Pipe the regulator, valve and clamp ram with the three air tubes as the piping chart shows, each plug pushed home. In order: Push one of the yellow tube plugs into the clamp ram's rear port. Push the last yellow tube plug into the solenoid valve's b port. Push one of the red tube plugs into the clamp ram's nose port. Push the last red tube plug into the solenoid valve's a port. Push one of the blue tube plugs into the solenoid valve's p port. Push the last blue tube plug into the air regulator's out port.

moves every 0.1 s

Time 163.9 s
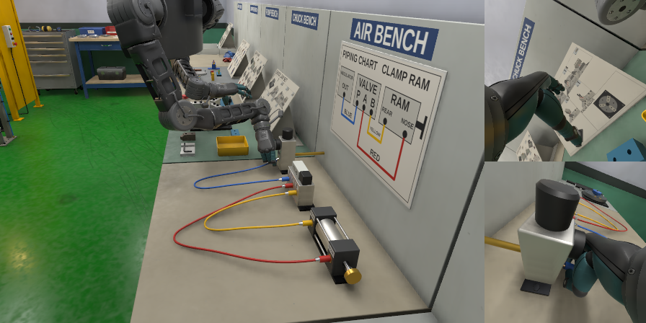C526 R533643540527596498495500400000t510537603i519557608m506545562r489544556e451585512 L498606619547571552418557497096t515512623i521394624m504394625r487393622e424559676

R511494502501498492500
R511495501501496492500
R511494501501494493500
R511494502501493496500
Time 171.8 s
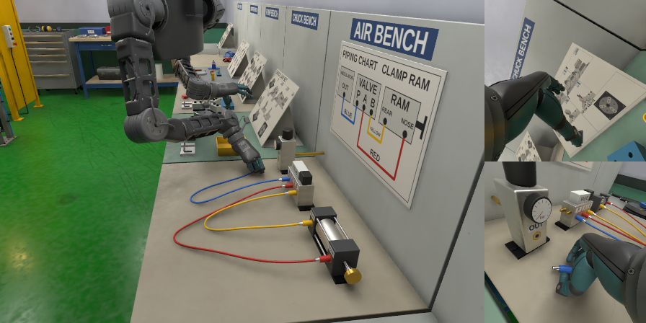C526 R517649537530594516548500413016t517526606i517569607m506543574r490540566e432584483 L499606619547571552418557497096t515512623i521394624m504394625r487393622e424559676

R499501499500483501500
R500501499500485500500
R501501499500487500500
R500503501500491500500
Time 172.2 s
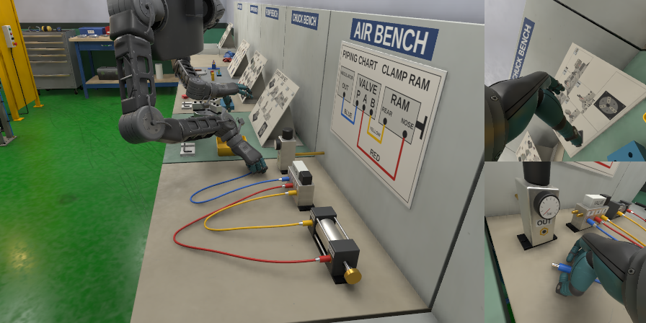C526 R516649537524594523569500428016t517526606i517569607m506543574r490540566e431581476 L499606619547571552418557497096t515512623i521394624m504394625r487393622e424559676

R500504500500495500500
hold
R500501500500499500500
hold
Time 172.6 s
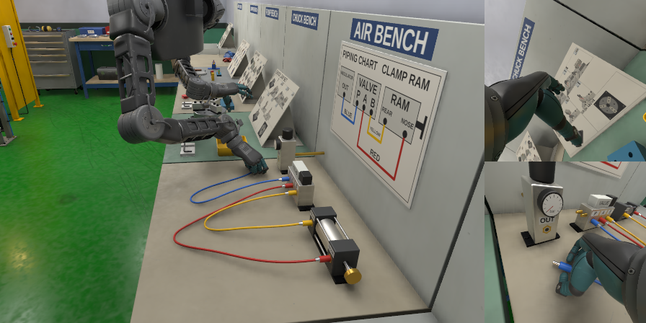C526 R516650537523594524573500431015t517526606i517569607m506543574r490540566e431580474 L499606619547571552418557497096t515512623i521394624m504394625r487393622e424559676

hold
R500500500t500504500i500495500
R500499500
hold
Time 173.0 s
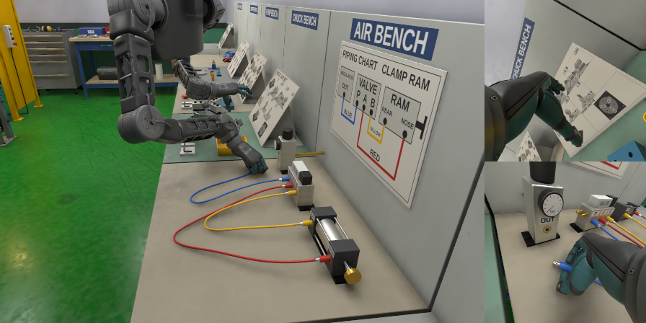C526 R516650537523594524573500431010t517529606i518565608m506543574r490540566e431580474 L499606619547571552418557497096t515512623i521394624m504394625r487393622e424559676

Rt500502500i500495500
Rt500502500
Rt500497500i501495500
Ri501495500
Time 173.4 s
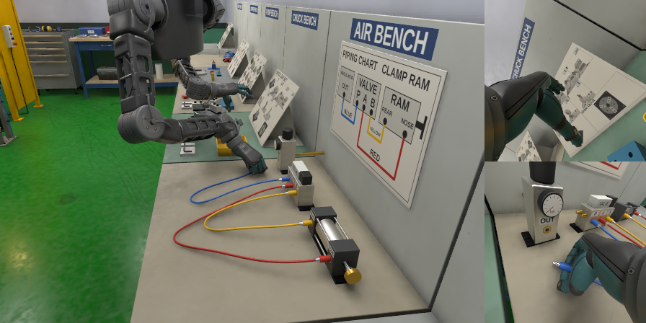C526 R516650537523594524573500431008t517529606i518560608m506543574r490540566e431580474 L499606619547571552418557497096t515512623i521394624m504394625r487393622e424559676

Ri501495500
Ri500495500
Ri500495500
Ri500495500
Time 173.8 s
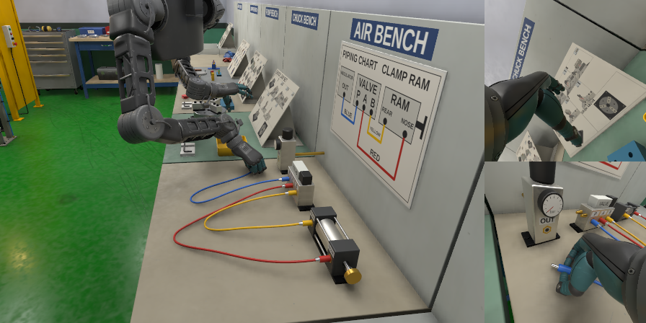C526 R516650537523594524573500431007t517526606i519554608m506543574r490540566e431580474 L499606619547571552418557497096t515512623i521394624m504394625r487393622e424559676

Rt500505499i501496497
Rt501515495i502489492m500500497r500501498
Rt502522489i504483485r500500497
Rt502522488i504480484m500500497
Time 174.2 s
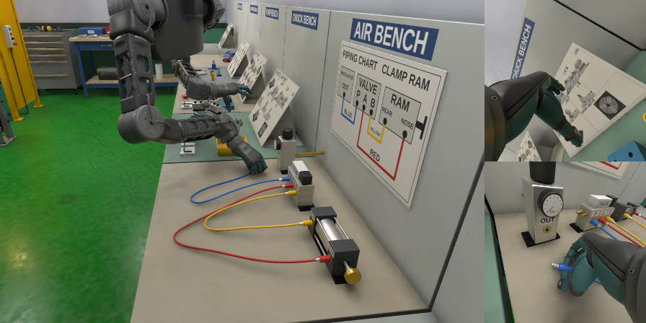C526 R516650537523594524573500431002t517532606i520555608m506543572r490540564e431580474 L499606619547571552418557497096t515512623i521394624m504394625r487393622e424559676

R500497499t503522487i504476482m500500497r500500497
R500490499m500500497r500500497e502497495
R500484500500501500500m500500497e502497495
R500478500500505500500m500500497r500500497e501499499
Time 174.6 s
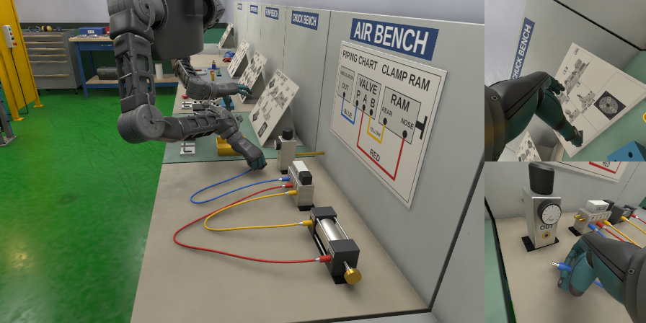C526 R516645537524594524572500430001t518533607i519556609m506543568r490540560e432579473 L499606619547571552418557497096t515512623i521394624m504394625r487393622e424559676

R498479501500510501500
R498486502500514501500m500500497r500501497
R499494503500517500500
R499498503500518500500m500500497r500501498
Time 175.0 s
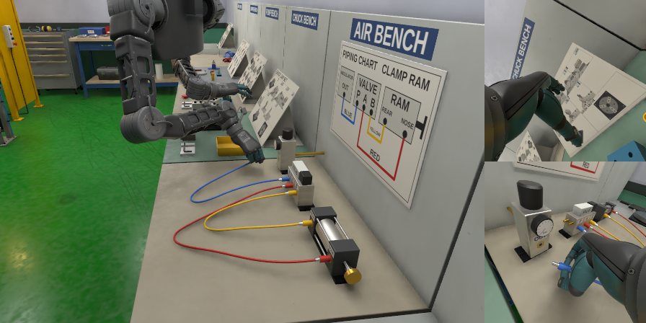C526 R516640538528594519555500417001t518533607i519556609m506544565r490541557e431582478 L499606619547571552418557497096t515512623i521394624m504394625r487393622e424559676

R498500502500519500500
R499501501500519500500e504509523
R499502502500518500500m500501499r500502499
R500501502500518501500
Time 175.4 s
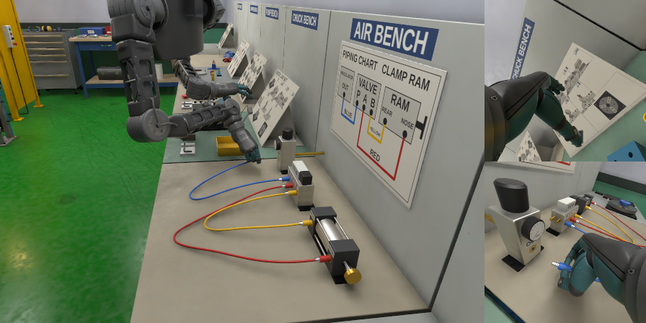C526 R515640538532594511530501405001t518533607i519556609m506544563r490543556e432586488 L499606619547571552418557497096t515512623i521394624m504394625r487393622e424559676

R499501503500518501500
R499501502500516500500
R499501501499512500500
R499501500499508500500
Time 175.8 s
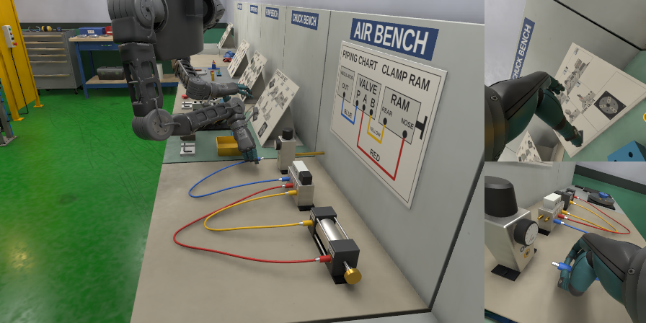C526 R515640538533594503510500400002t518533607i519556609m506544563r490543556e433588497 L499606619547571552418557497096t515512623i521394624m504394625r487393622e424559676

R500501501500505500500
hold
hold
hold
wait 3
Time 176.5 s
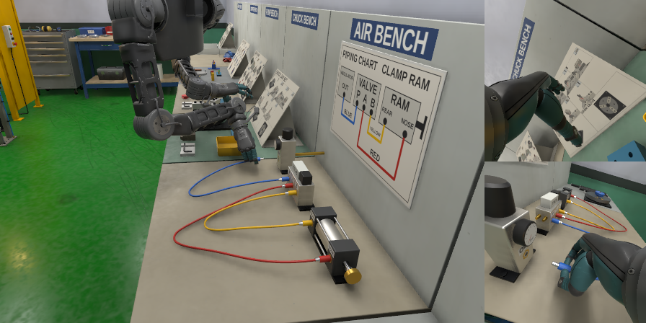C526 R515640539533594503507500400002t518533607i519556609m506544563r490543556e433589499 L499606619547571552418557497096t515512623i521394624m504394625r487393622e424559676

R510500500500501502500e511499503
R519500501500502504500e520498508
R526499502500502504500
R525500501500501504500
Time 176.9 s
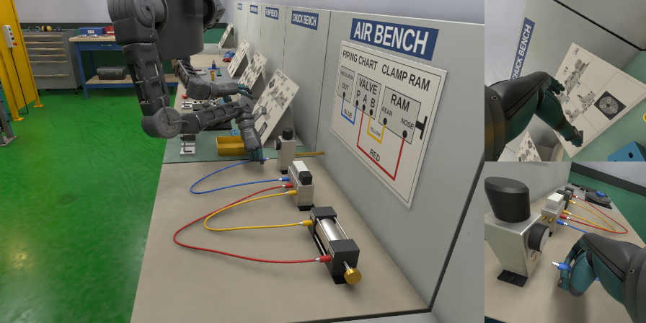C526 R522641539529596502505500400002t518533607i519556609m506544563r490543556e440588502 L499606619547571552418557497096t515512623i521394624m504394625r487393622e424559676

R520500501
R514500501
R509500501
R506500501
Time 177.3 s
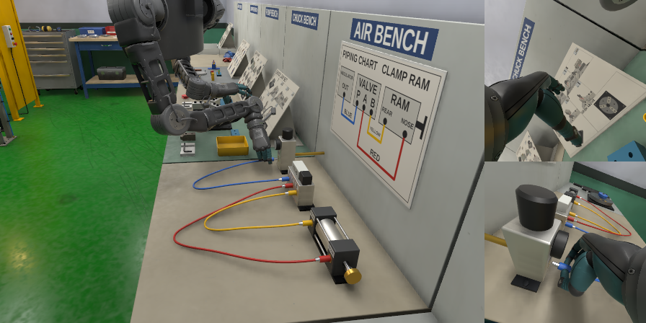C526 R528641539527596502505500400002t518533607i519556609m506544563r490543556e445587505 L499606619547571552418557497096t515512623i521394624m504394625r487393622e424559676

R505500501
R505500501
R504499500
R504499500
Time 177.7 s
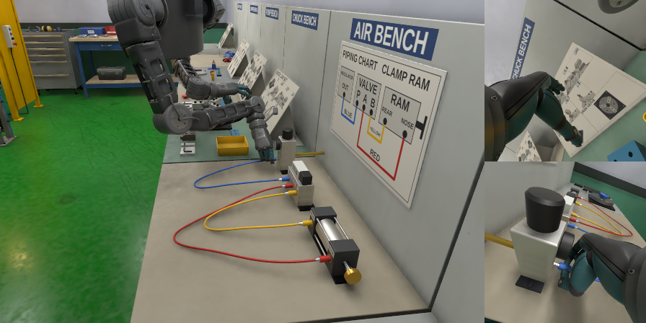C526 R530641540527596502505500400002t517533607i519556609m506544563r490543556e447587506 L499606619547571552418557497096t515512623i521394624m504394625r487393622e424559676

hold
R503500500
hold
hold
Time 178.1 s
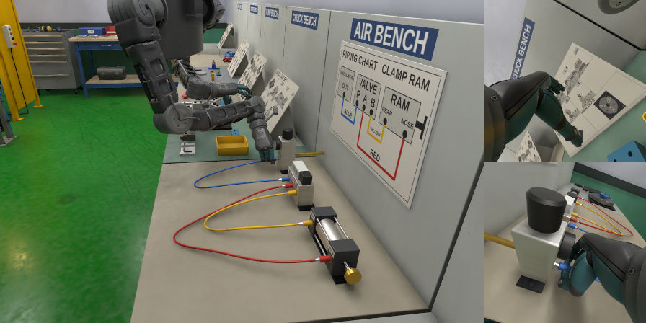C526 R530641540527596502505500400002t517534607i519556609m506544563r490543556e447587506 L499606619547571552418557497096t515512623i521394624m504394625r487393622e424559676

R505499500500503500500
R507498501500506500500
R509498501500508500500
R510498501500510500500
